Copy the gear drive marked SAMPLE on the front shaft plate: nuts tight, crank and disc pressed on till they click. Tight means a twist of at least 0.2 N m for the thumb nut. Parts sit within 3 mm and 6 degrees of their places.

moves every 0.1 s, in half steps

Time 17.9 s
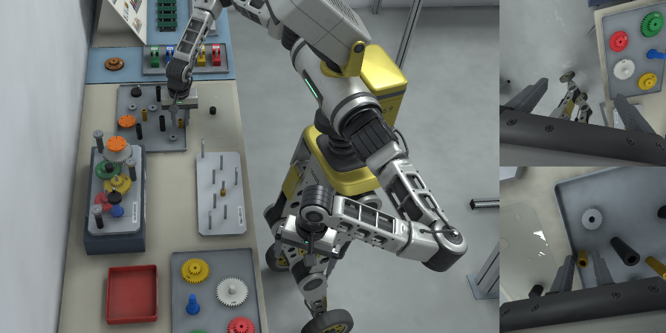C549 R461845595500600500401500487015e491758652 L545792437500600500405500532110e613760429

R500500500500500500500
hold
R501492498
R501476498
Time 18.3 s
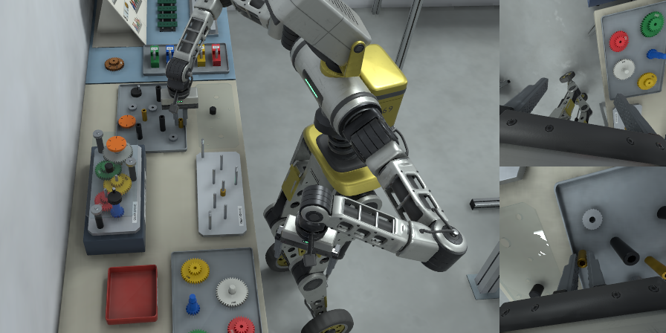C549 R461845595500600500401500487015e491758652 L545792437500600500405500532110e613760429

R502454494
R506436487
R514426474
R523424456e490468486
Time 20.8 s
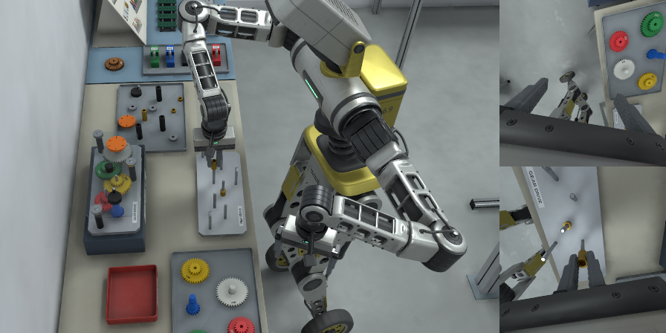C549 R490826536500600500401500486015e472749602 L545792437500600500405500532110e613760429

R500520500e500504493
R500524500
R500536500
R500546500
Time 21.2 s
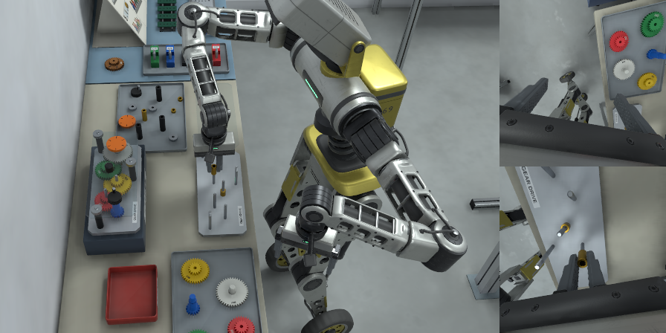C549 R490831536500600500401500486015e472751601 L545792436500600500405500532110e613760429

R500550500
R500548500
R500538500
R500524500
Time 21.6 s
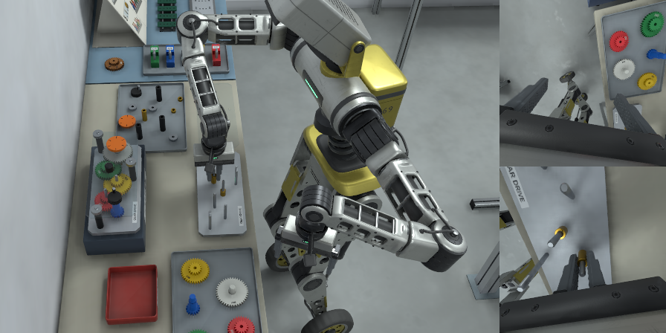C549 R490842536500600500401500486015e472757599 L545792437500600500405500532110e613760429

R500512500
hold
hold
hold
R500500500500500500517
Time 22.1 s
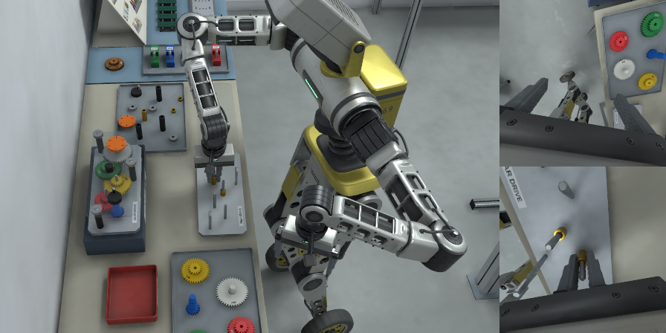C549 R490843536500600500401500486015e472758599 L545792437500600500405500532110e613760429

hold
hold
hold
R500490500
R500476500
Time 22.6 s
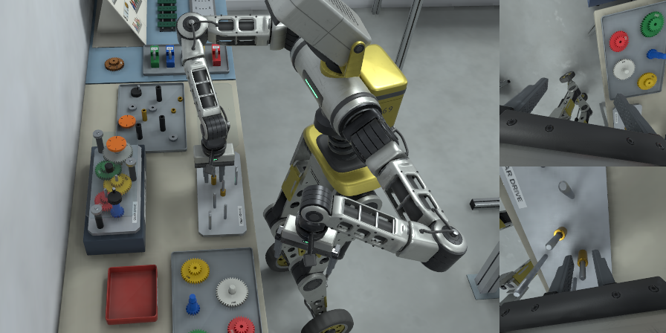C549 R490843536500600500401500486032e472758599 L545792437500600500405500532110e613760429

R499458502
R498442503
R486434515
R468438536
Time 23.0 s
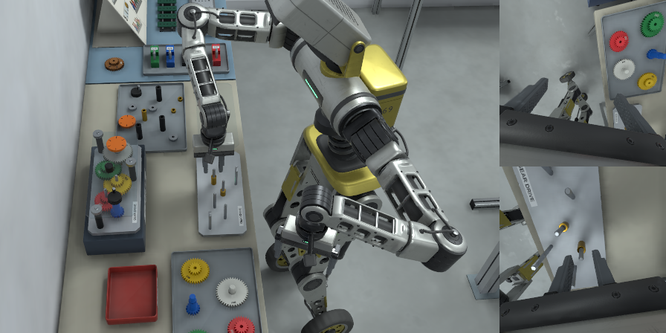C549 R489831537500600500401500486032e472751603 L545792436500600500405500532110e613760429

R448450557e509466572
R436466571500502500500
R430480577
R429490578
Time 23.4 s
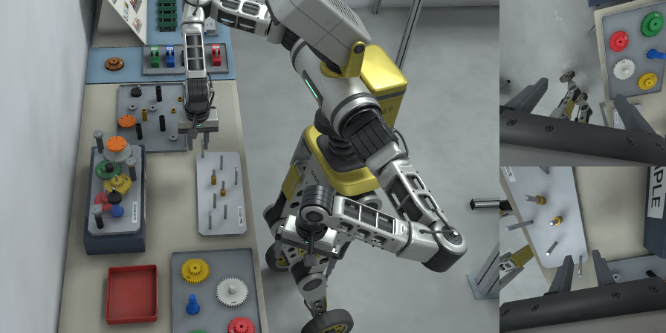C549 R476823551500600499401500487032e475747621 L545792437500600500405500532110e613761429

R428500577
R427510579
R428516580502502501500e522508554
R428518580
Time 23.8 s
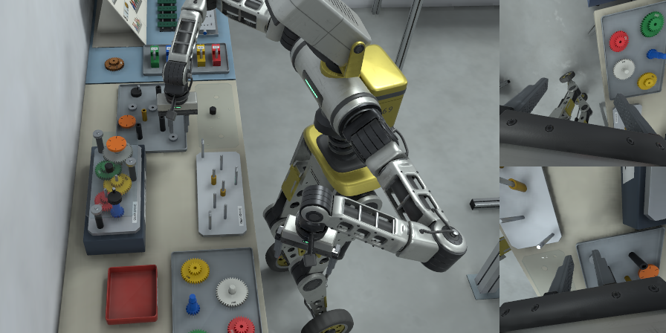C549 R463824566500600500401500487032e480749635 L545792437500600500405500532110e613760429

R428518577500502500500
R429518578
R428518577
R428520577502502501500
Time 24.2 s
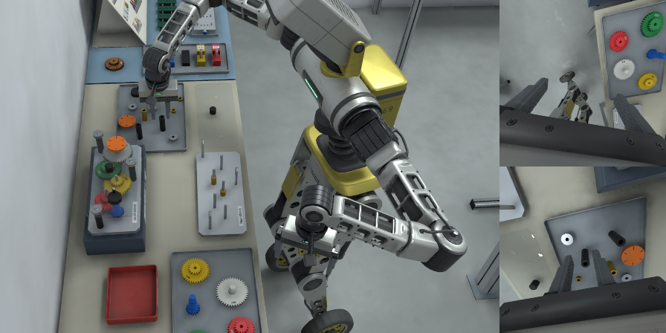C549 R448827583500600499401500488032e484752643 L545792437500600500405500532110e613760429

R434522572
R442524565
R455524549e500508500
R472524530e498506496
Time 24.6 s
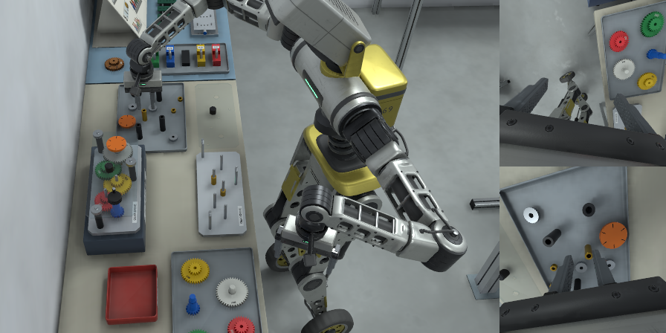C549 R434832598500600500401500489032e485755644 L545792437500600500405500532110e613760429

R485518512e498506496
R496510507e498500496
R499502502e500498500
hold
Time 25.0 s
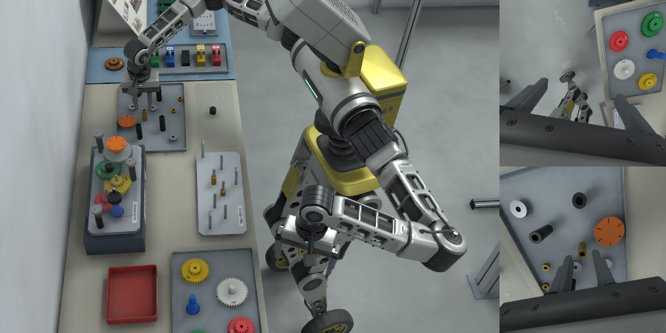C549 R431835601500600500401500489032e484755643 L545792437500600500405500532110e613760429

hold
hold
R500516500
R500532500
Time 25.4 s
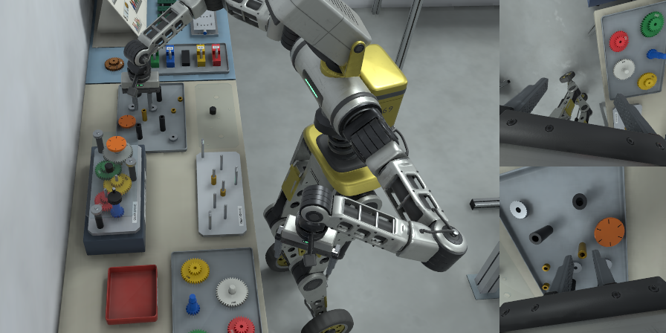C549 R431836601500600500401500489032e484756643 L545792437500600500405500532110e613760429

R500536500
R500528500
R500514500
hold
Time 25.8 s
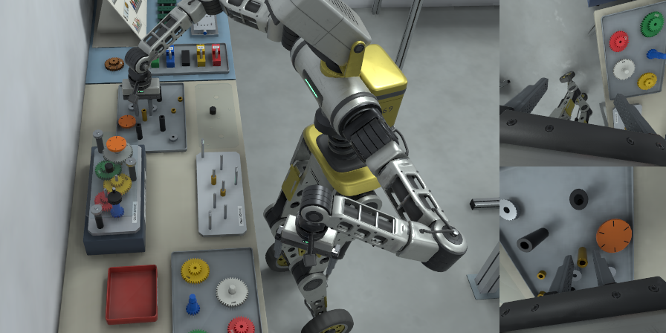C549 R431842601500600500401500489032e483758642 L545792437500600500405500532110e613760429

hold
R500500500500500500468
hold
hold
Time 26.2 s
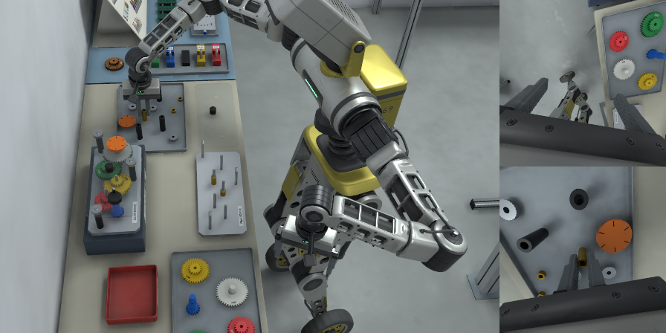C549 R431842601500600500401500489015e483758642 L545792437500600500405500532110e613760429

hold
R501498498
R504484498
R508466495
R520448484
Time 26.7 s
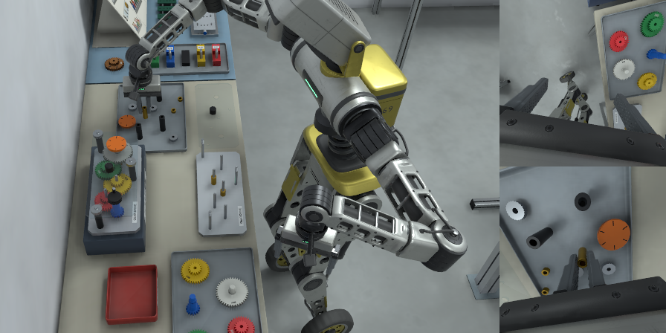C549 R433838600500600500401500489015e484757643 L545792437500600500405500532110e613760429

R534436472
R551436461500502500500
R563442450
R572452442e505474503
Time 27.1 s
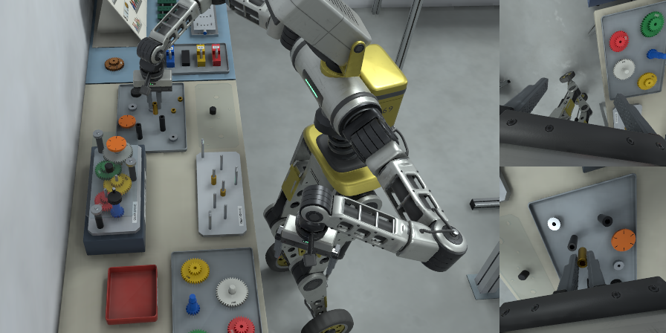C549 R444825591499600500401499490015e486752647 L545792437500600500405500532110e613760429

R577464438499502497500
R581474435
R581478435
R581480435
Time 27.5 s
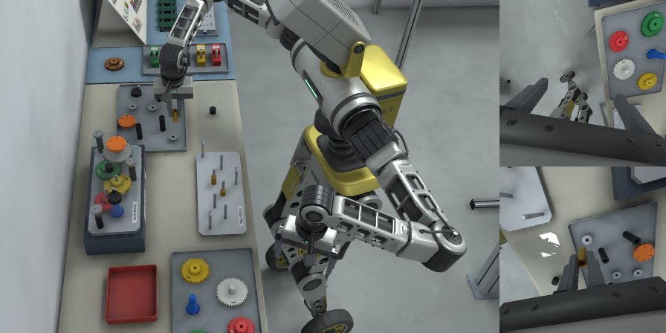C549 R461819577500600500400500491015e485748644 L545792437500600500405500532110e613761429

R582480434500502500500
R584482435e477480455
R584486435e475476449
R581496435e474482436
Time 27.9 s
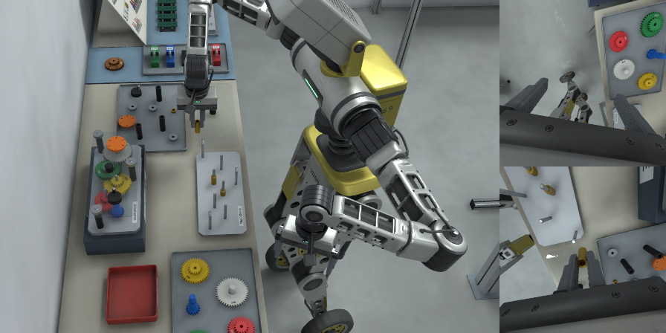C549 R477816565499600500400499491015e480744635 L545792436500600500405500532110e613760429

R580508437498502499500e474494429
R572518442e476500426
R560524453
R540526466
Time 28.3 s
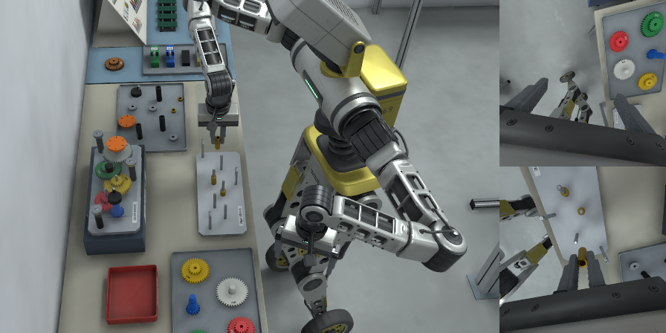C549 R493820552500600500400500492015e475744620 L545792436500600500405500532110e613760429

R523522482
R510514492
hold
hold
hold
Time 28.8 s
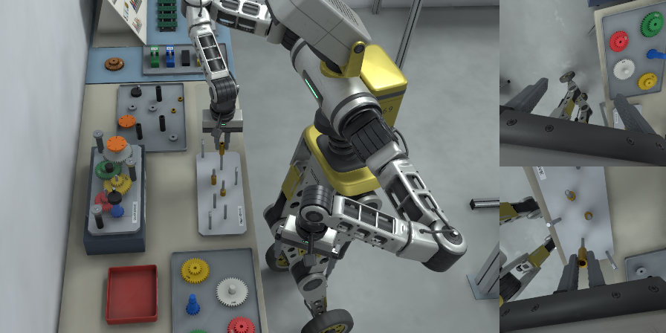C549 R495822550500600499400500492015e474745615 L545792437500600500405500532110e613760429

R500506500
R498514499
R498520499
R500524500
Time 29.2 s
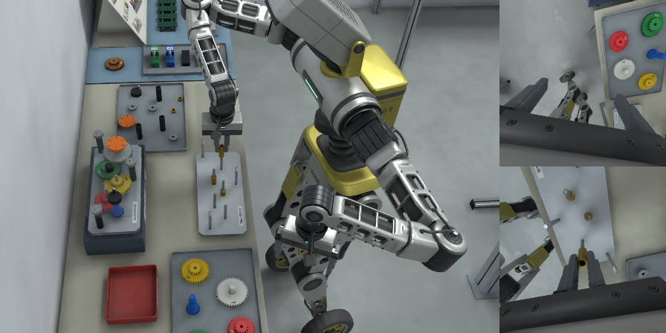C549 R495825550500600500400500492015e473747615 L545792437500600500405500532110e613760429

R500534500
R500546500
R500552500
R500550500
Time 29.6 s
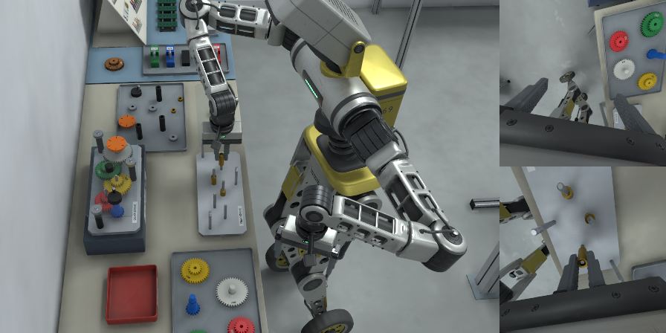C549 R495835550500600500400500492015e473752613 L545792437500600500405500532110e613760429

R500538500
R500524500e499508490
R500512500
hold
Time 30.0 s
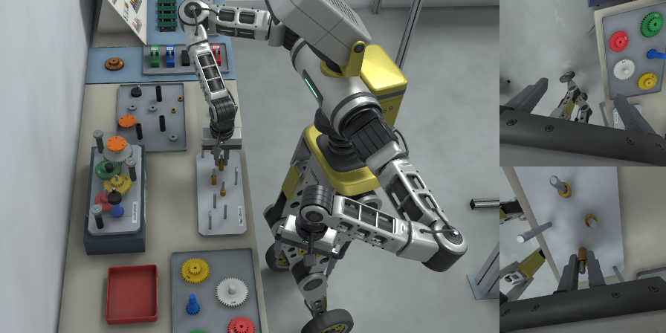C549 R495840550500600500400500492015e472755611 L545792436500600500405500532110e613760429

hold
R500500500501500498517
hold
R500500500
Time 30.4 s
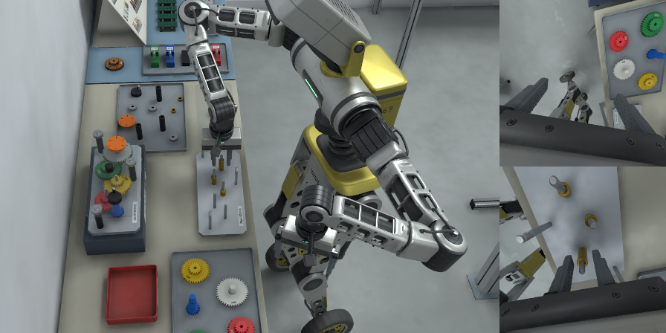C549 R495840550501600500400501492032e472755611 L545792437500600500405500532110e613760429

hold
R500498500
R499484502
R500468504500502500500
R502460515500508500500
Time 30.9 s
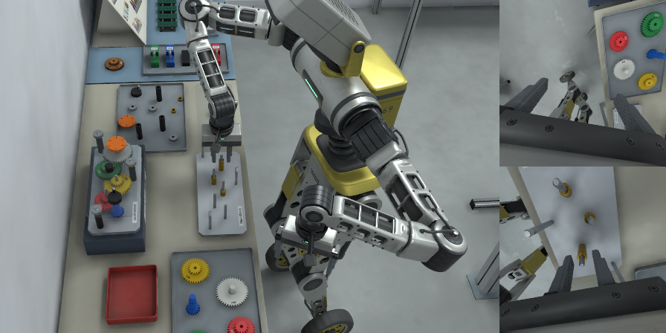C549 R495837550501600500400501493032e472753613 L545792436500600500405500532110e613760429

R502462530500516500500
R501480550500526500500
R499500566500534500500
R497510576500536500500
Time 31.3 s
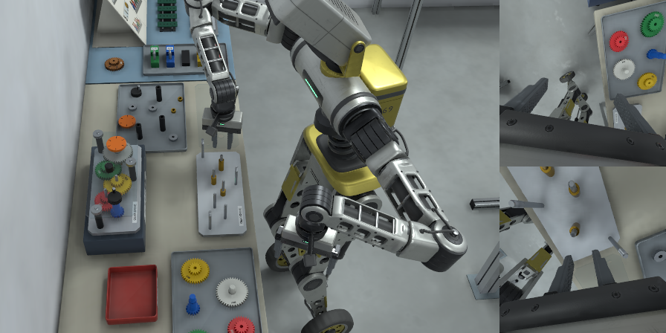C549 R495832560500600500401500510032e475751625 L545792436500600500405500532110e613760429

R494512577502538501500
R490512576502538501500e538502583
R486512574500538500500
R482510574500538500500
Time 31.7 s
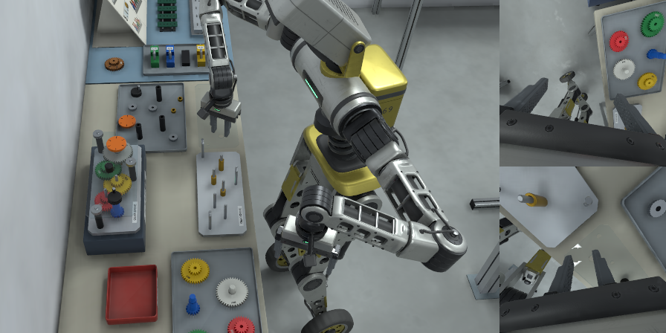C549 R493835576500600499407500538032e484753643 L545792436500600500405500532110e613760429

R480510573501538498500
R476512572501536498500e565526577
R471512572502536501500e567524566
R467512571502538501500e563514554
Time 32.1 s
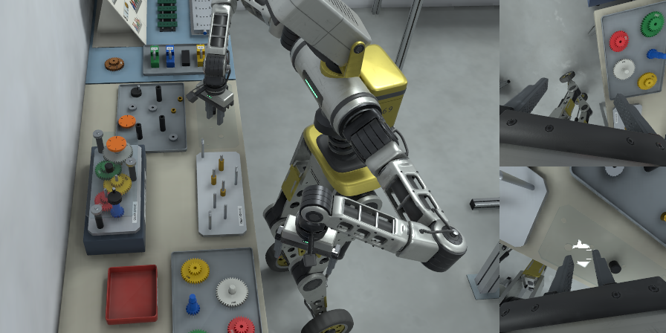C549 R487837594500600500424500564032e498757659 L545792437500600500405500532110e613761429

R463510566502538501500
R458512563500538500500
R454512561500538500500
R453512560500538500500
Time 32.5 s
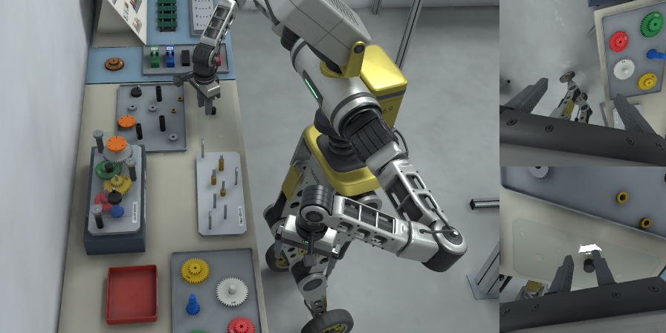C549 R478840607500600499445501583032e509759667 L545792437500600500405500532110e613760429

R450510556502538501500
R447510554502538501500
R444512552500536500500
R441512548500536500500
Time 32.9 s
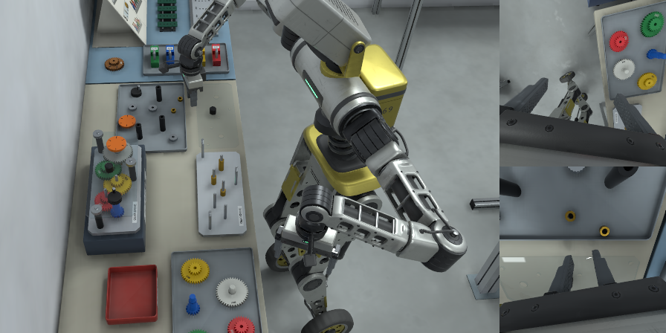C549 R467842619500600500470501595032e512759668 L545792437500600500405500532110e613760429

R443510545502536501500
R453508534502528501500
R467506522500520500500
R482502510500510500500
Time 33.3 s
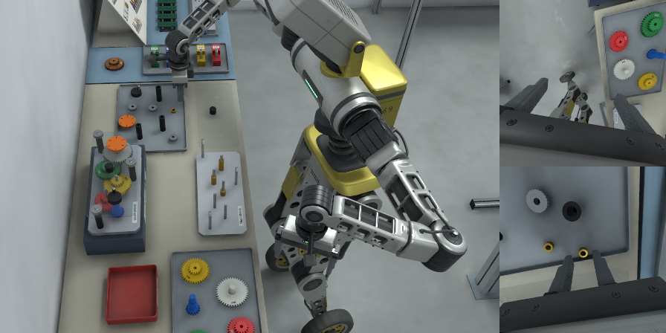C549 R458844625501600500489500599032e509759667 L545792437500600500405500532110e613760429

hold
hold
hold
hold
R499512502
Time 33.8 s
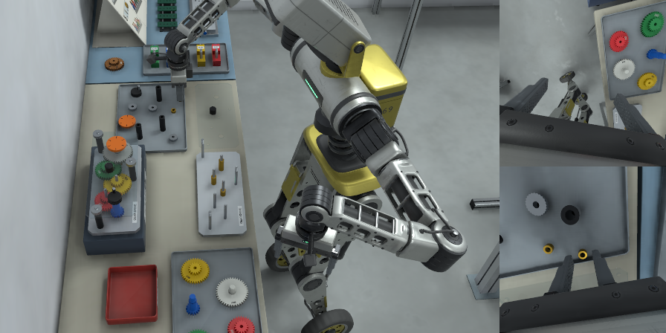C549 R458844625500600500489500599032e509759667 L545792437500600500405500532110e613760429

R497522501
R498524499
R500518500
R500510500
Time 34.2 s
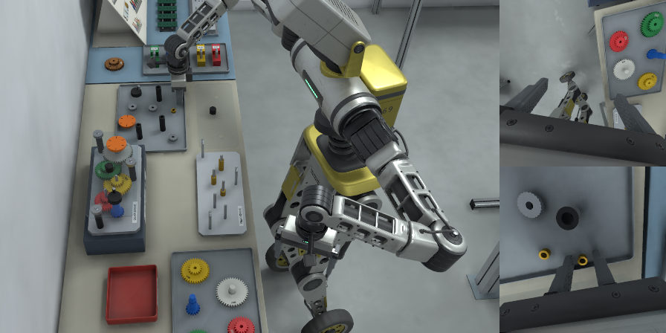C549 R457848626500600500489500599032e507759666 L545792437500600500405500532110e613760429

hold
hold
hold
R500500500500500500468
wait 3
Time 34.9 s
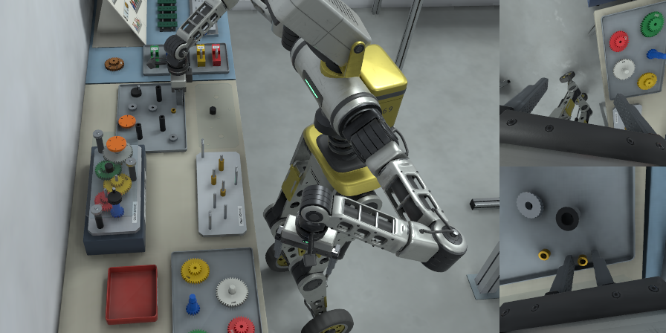C549 R457848625500600500489500599030e507760666 L545792437500600500405500532110e613760429

hold
hold
R500490500
R501474498
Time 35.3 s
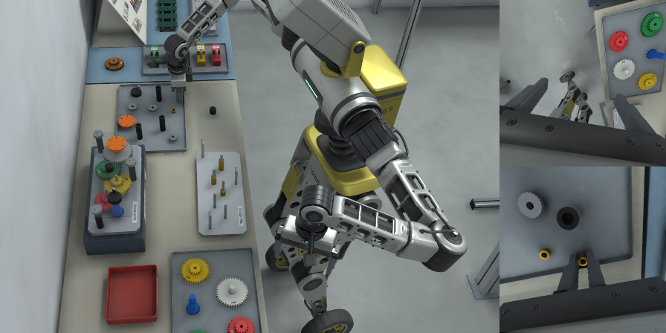C549 R457847625500600500489500599015e507759666 L545792437500600500405500532110e613760429

R503456492
R506438483
R512430463
R518432441
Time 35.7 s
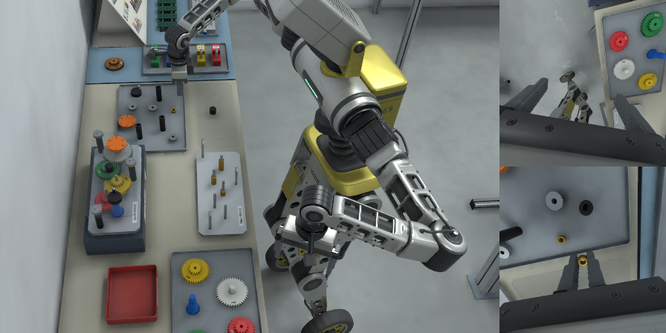C549 R459836621500600500489500599015e510758667 L545792437500600500405500532110e613760429

R524442421e475484484
R527456408e459480474 Le503496499
R529466405e451480465
R529468405e447478457
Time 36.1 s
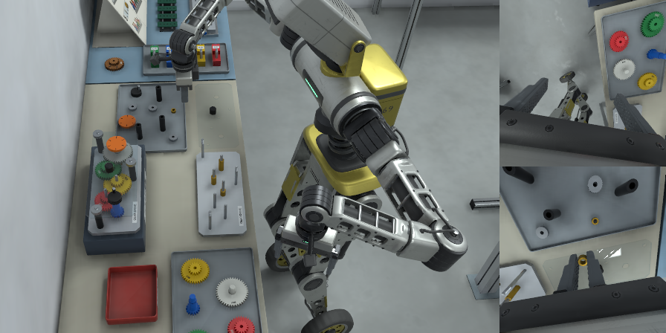C549 R465825600500600500489500599015e502755662 L545792437500600500405500532110e614760429

R529466405
R530466403
R530468403
R530470403
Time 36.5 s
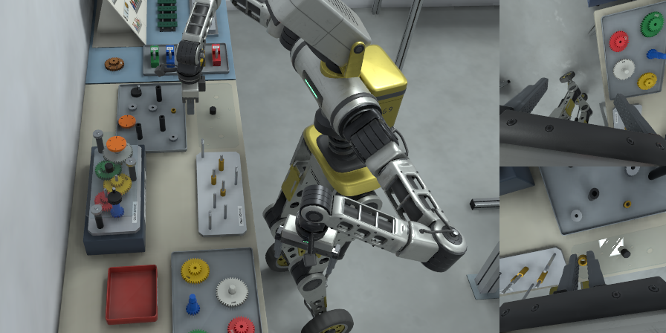C549 R471817580500600501489499599015e490750650 L545792437500600500405500532110e613760429

R530472403
R530474403e453472416
R531482402e458472410
R530494400
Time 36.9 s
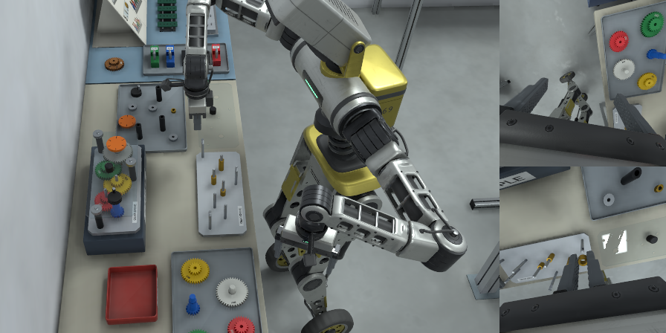C549 R478813559500600501489500599015e479744632 L545792437500600500405500532110e613760429

R531506399
R531510399
R531512399
R531512402
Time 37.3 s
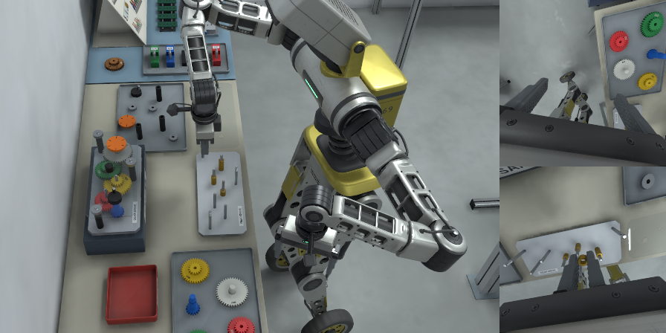C549 R483815540500600501489500599015e473744609 L545792437500600500405500532110e613760429

R531514402
R531518402e508506394
R526532414e512514406
R520546435e510528431
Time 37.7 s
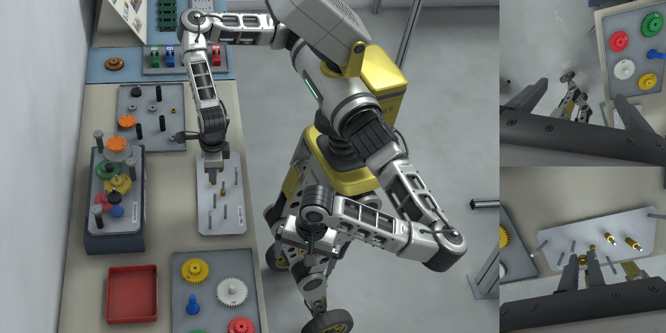C549 R490820518501600501489499599015e474746587 L545792436500600500405500532110e613760429

R511550460
R505542482
R502528494
hold
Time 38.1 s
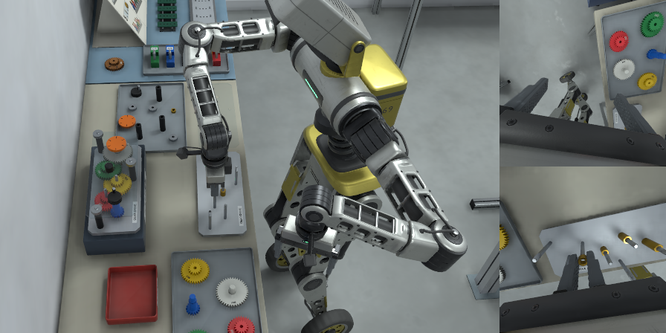C549 R492828514500600500489500599015e475752581 L545792437500600500405500532110e613760429

hold
hold
hold
R499508502
R499514502
